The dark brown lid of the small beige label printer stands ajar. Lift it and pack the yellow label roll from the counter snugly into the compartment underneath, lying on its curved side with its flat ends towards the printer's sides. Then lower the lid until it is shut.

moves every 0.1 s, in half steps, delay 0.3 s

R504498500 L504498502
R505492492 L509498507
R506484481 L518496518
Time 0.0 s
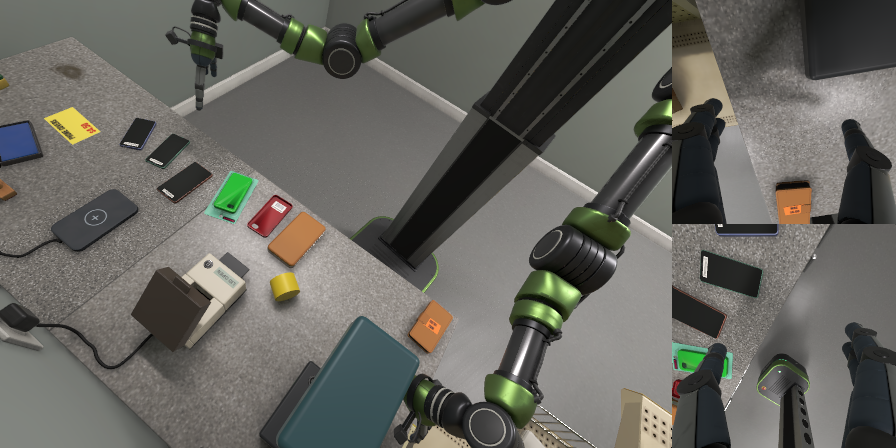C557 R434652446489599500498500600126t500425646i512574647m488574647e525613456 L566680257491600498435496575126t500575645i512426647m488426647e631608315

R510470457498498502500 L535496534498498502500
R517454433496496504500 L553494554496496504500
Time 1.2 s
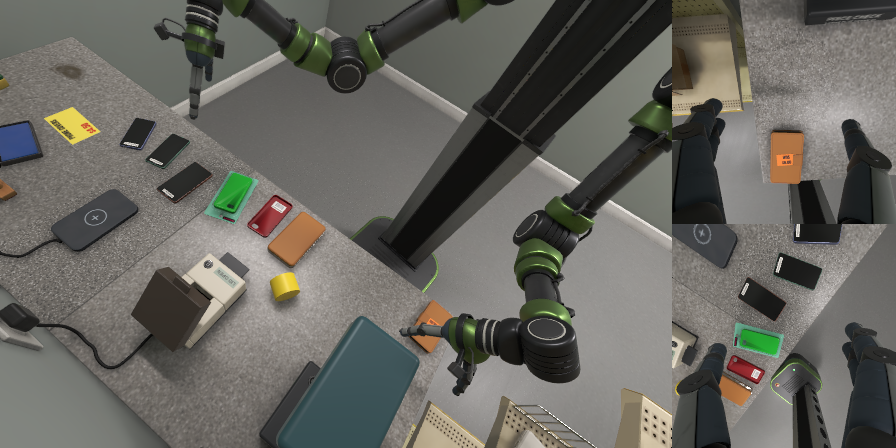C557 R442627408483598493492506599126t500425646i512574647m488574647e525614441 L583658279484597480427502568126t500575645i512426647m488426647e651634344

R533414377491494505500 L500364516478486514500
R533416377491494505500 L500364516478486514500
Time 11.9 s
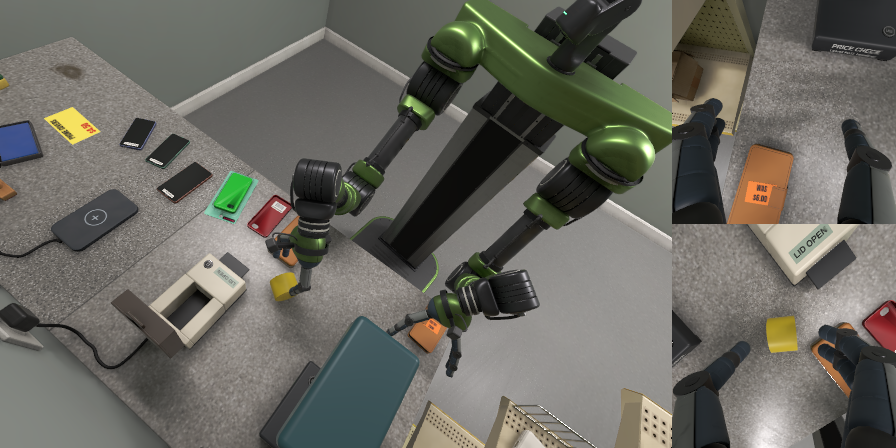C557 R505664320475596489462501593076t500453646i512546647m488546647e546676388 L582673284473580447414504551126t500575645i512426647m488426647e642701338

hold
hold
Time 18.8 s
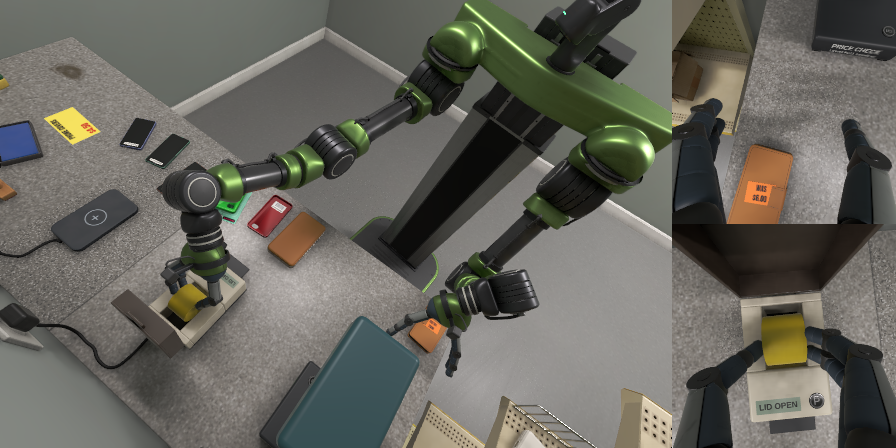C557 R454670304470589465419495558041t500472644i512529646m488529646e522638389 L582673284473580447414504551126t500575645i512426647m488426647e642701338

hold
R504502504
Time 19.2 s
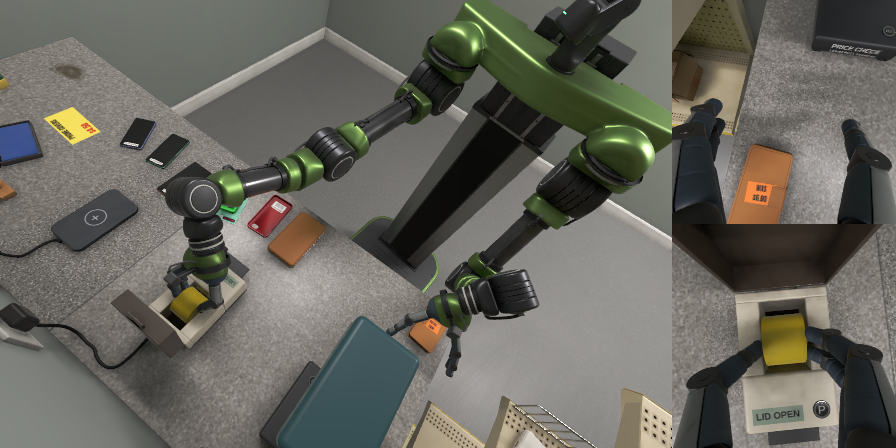C557 R454673304469589465419495558041t500472644i512529646m488529646e522640389 L582673284473580447414504551126t500575645i512426647m488426647e642701338

hold
Rt500509498i500492498m500492498
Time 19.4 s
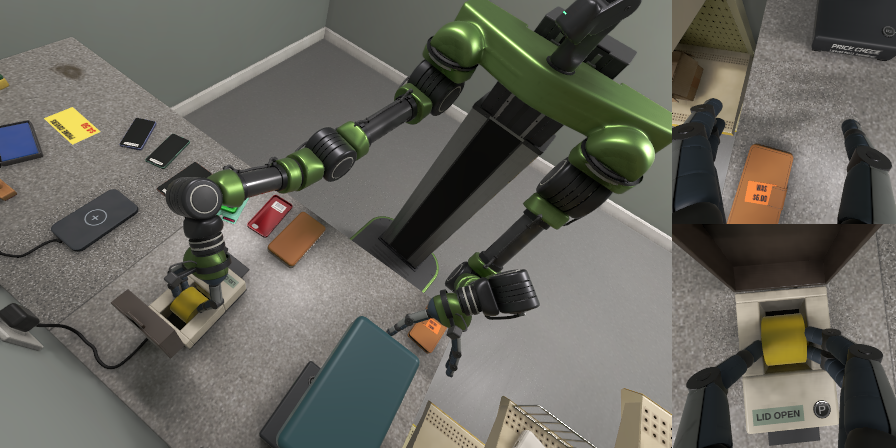C557 R455673304469589465419494558040t500471644i512529646m488529646e522640389 L582673284473580447414504550126t500575645i512426647m488426647e642701338

R504502504t500501499i500501500m500501500
Rt500499499i500502500m500502500
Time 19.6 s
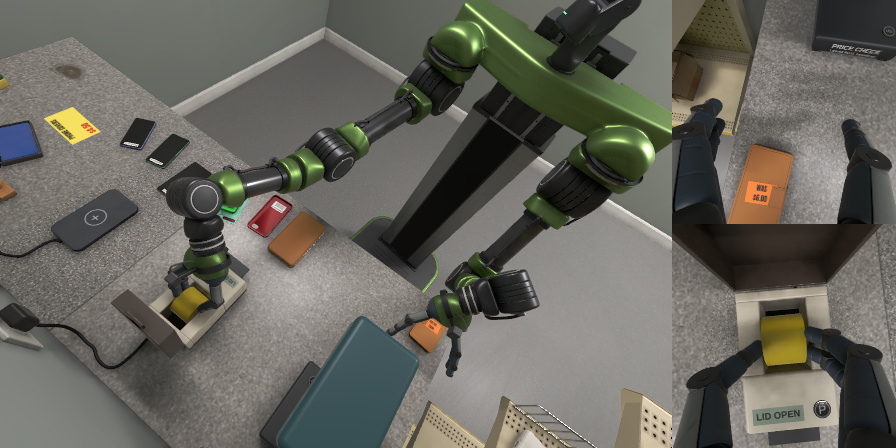C557 R455673304469589465419494558041t500471645i512528646m488528646e522640389 L582673284473580447414504551126t500575645i512426647m488426647e642701338

Rt500498499i500504500m500504500
R503494506t500498500i500504500m500505500
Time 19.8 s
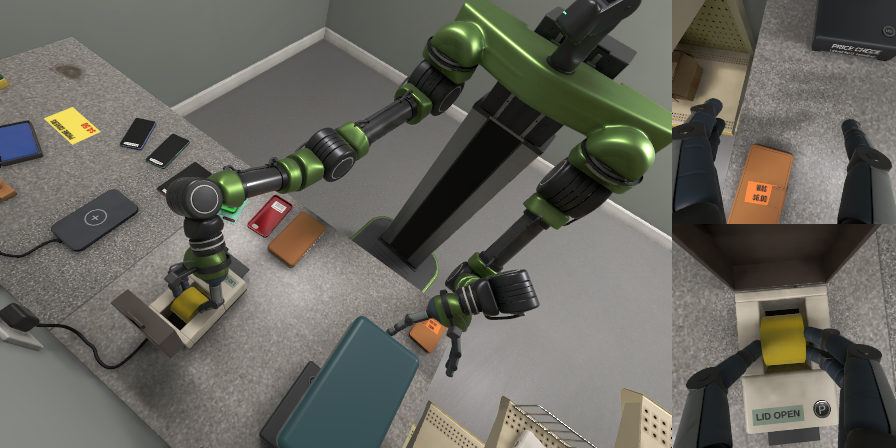C557 R455673304469589465419495558042t500470645i512529646m488529646e522640390 L582673284473580447414504551126t500575645i512426647m488426647e642701338

R503478508t500493501i500508500m500510501
R503458510498504498500t500489501i500510500m500515501
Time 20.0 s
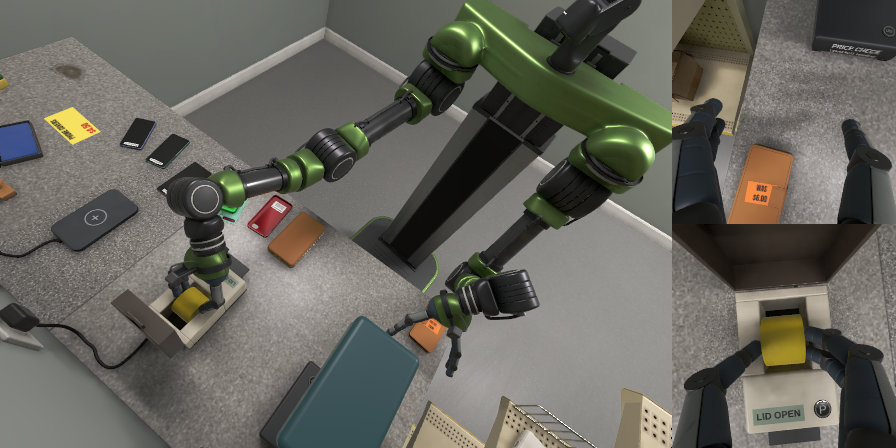C557 R455673304469589465419494558045t500468644i512531647m488529646e522641390 L582673284473580447414504551126t500575645i512426647m488426647e642701338

R503434510496508496500t500491501i500508500m500515501
R503428508493516493500m500506500
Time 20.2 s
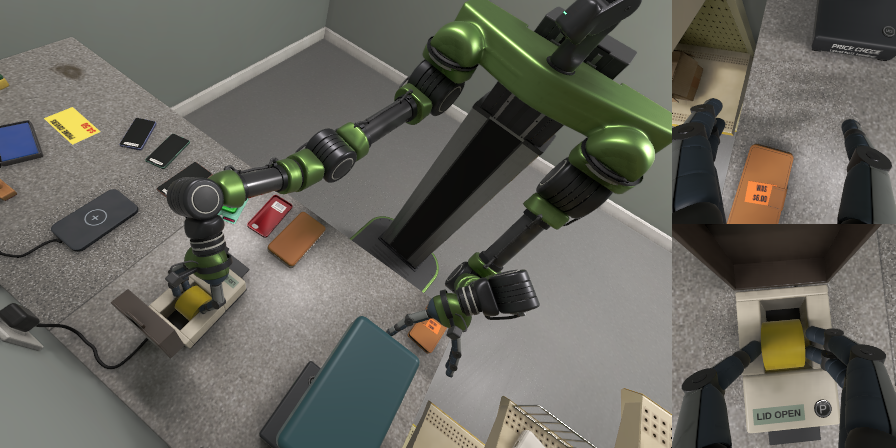C557 R455673305469589466419495558049t500466645i512534647m488531646e522641390 L582673284473580447414504551126t500575645i512426647m488426647e642701338

R501434506491526491500m500500499
R498448502487534489500m500498500
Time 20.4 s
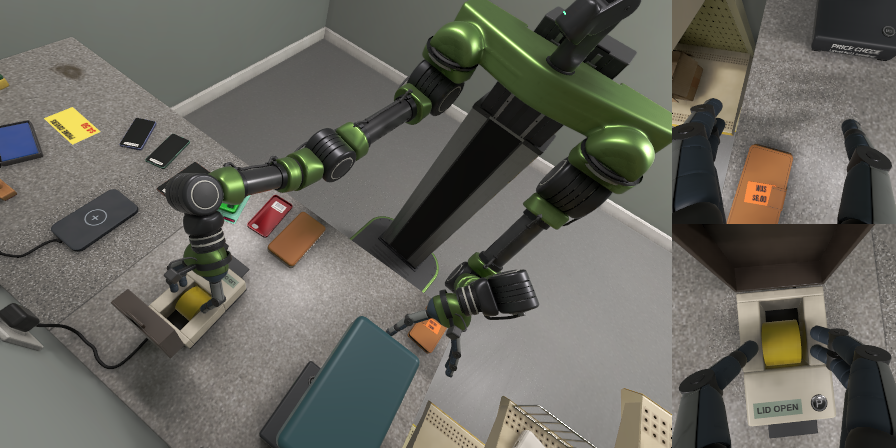C557 R455669306470589465420496559064t500459645i512540647m488542647e522640390 L582673284473580447414504551126t500575645i512426647m488426647e642701338

R494456499485540486500m500498500
R492460499485544484500
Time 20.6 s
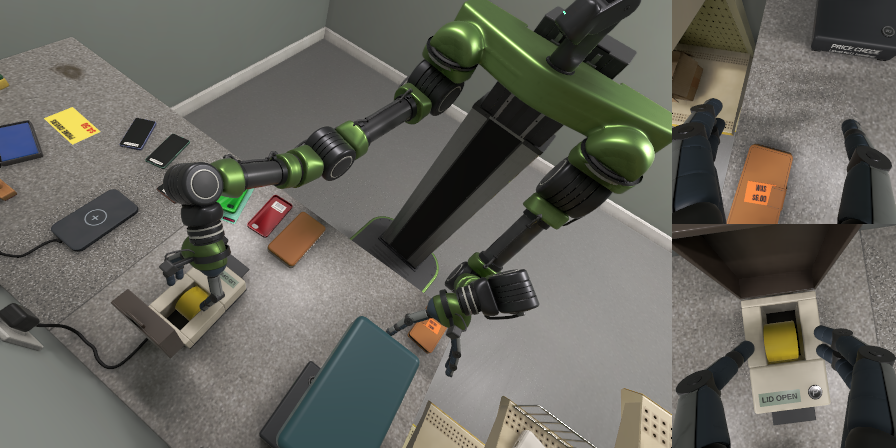C557 R455663306470589465423499564067t500458646i512541647m488543647e521640390 L582673284473580447414504551126t500575645i512426647m488426647e642701338

R492460499483546484500
R492460497483546484500
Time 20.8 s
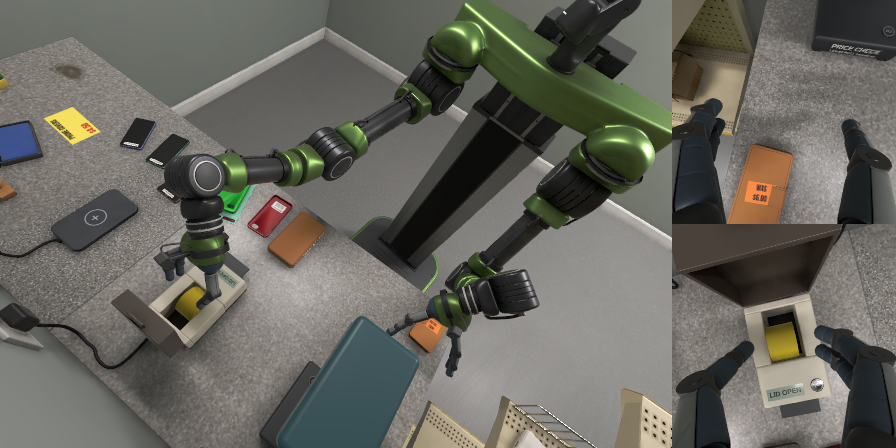C557 R454660306469589465430504572067t500457646i512541647m488542647e521641390 L582673284473580447414504550126t500575645i512426647m488426647e642701338

R492462497483546484500
R492462497483544484500
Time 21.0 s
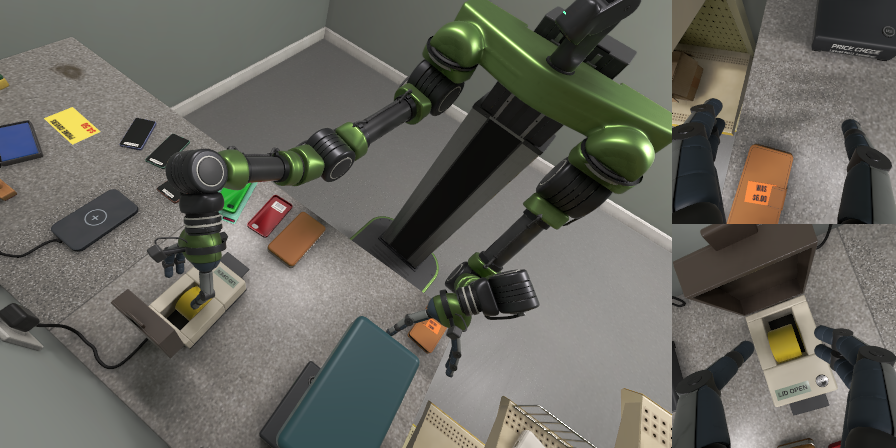C557 R453656306469589466440510580067t500457646i512541647m488542647e521642391 L582673284473580447414504550126t500575645i512426647m488426647e642701338

R492462497483544484500
R492462497483544484500
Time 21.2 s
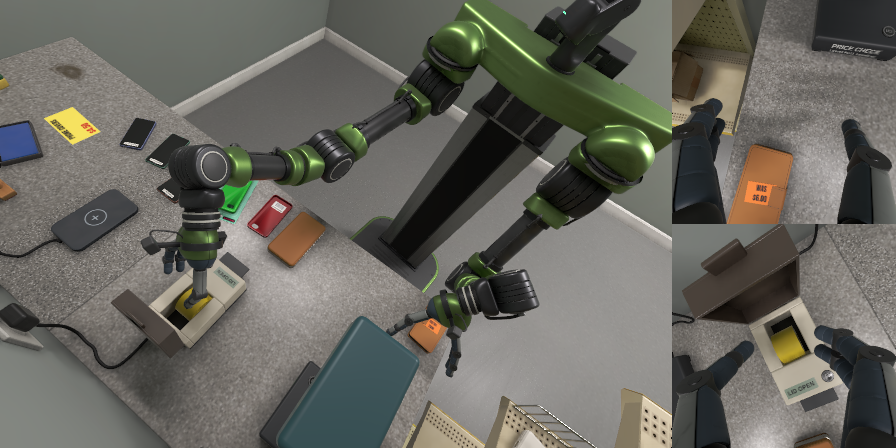C557 R452653305468588466451516586067t500457646i512541647m488542647e522643391 L582673284473580447414504550126t500575645i512426647m488426647e642701338

R492462497483546484500
R492462497481546486500
